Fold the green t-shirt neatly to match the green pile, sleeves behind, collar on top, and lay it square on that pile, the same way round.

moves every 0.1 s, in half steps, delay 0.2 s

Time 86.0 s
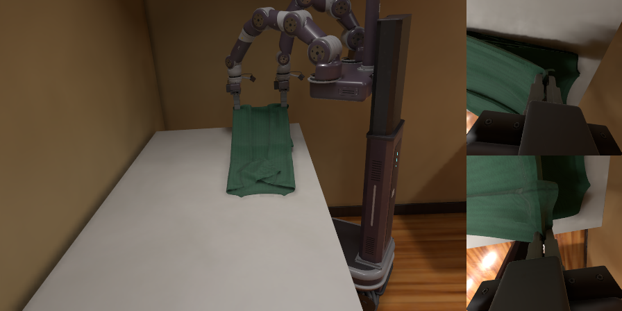C524 R553631678500600500506500600007e579508678 L495630681500600499506501600008e533525648

R504546520 L504546520
R503544518 L503544518
R501542514 L503542514
R502542512 L502540512
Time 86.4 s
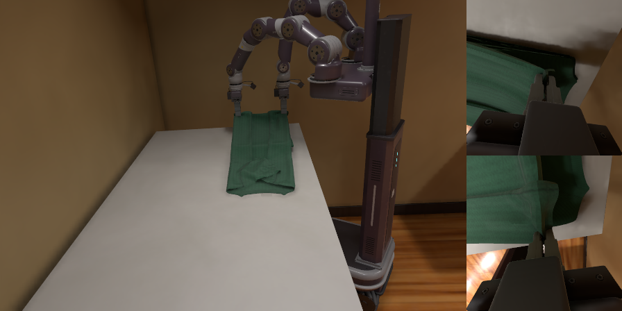C524 R554643683500600500506500600007e574516682 L496642686500600499506501600008e532535652

R502538510 L504538509
R502534508 L502534508
R503530506 L503530506
R503526504 L503524504
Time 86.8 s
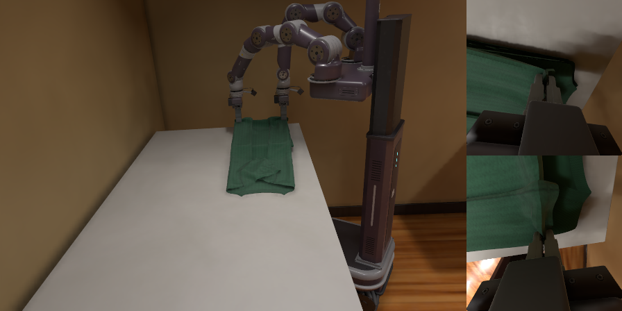C524 R554651685500600500506500600007e570524684 L496650689500600499506501600008e531543654

R502514502 L502514502
hold
hold
hold
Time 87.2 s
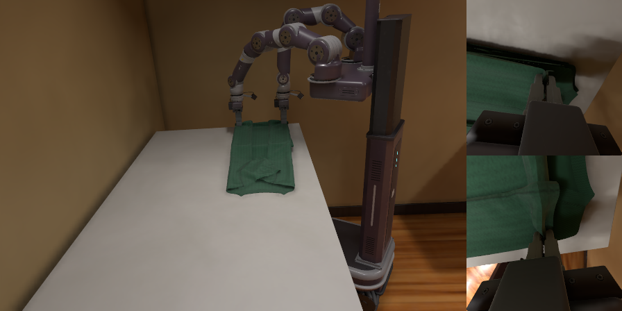C524 R554657686500600500506500600007e568529685 L496655690500600500506500600008e531549655

hold
R504504507 L503502504
R505508513 L504506507
R504510511 L505508505
R503510504 L504510499
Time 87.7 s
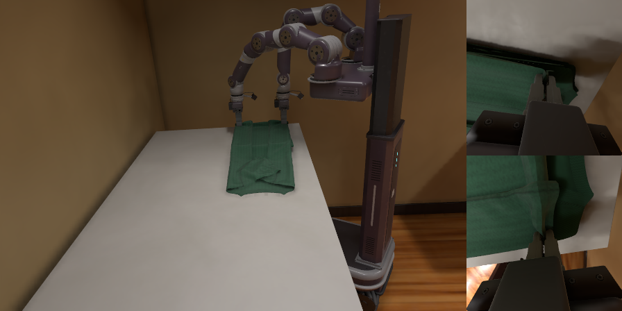C524 R554657687500600500506500600007e568530685 L496655690500600500506500600008e531549655

R502510498 L503512495
R501512496 L503512495
R503514495 L503512495
R503518495 L503514493
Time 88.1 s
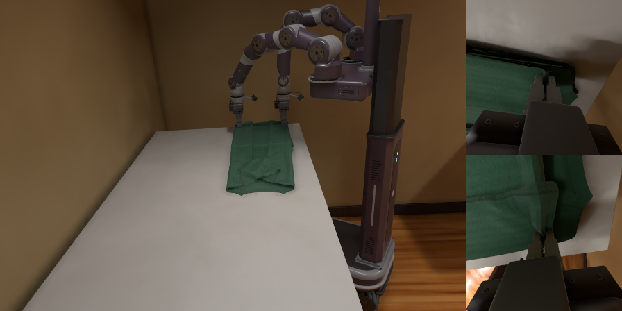C524 R554659688500600500506500600007e568532687 L496657690500600500506500600008e531551656

hold
hold
hold
hold
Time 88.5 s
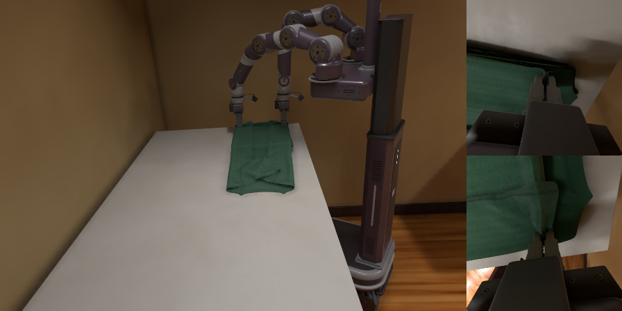C524 R554659688499600500506500600007e567532686 L496658690499600500506500600009e531552656

R503514495 L503510495
R504510497 L503506495
R504506499 L504502497
R504502499500500498510 L504500497500500500504
R502502500 L504500497
R502502500500500500492 L504500499500500500497
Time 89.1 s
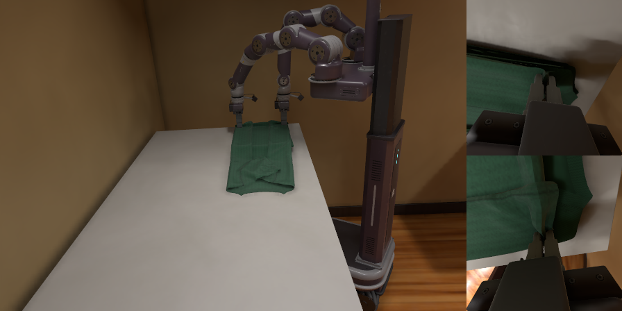C524 R554659688499600500506500600007e567532687 L496658690500600500506500600009e531552656

hold
L504500499500500500497
hold
R504502499500500498505 L502500500500500500505
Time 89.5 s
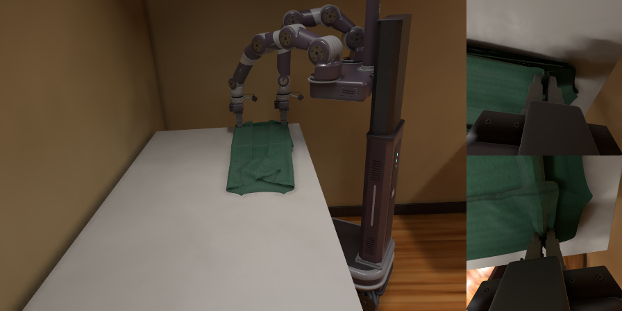C524 R554659688499600500506500600010e568532687 L496658690500600500506500600012e531551656

R503502504 L502500502
R503502506500500500506 L503500504500500500512
R504502507 L503500506
R504502507500500500507 L502500508500500500506
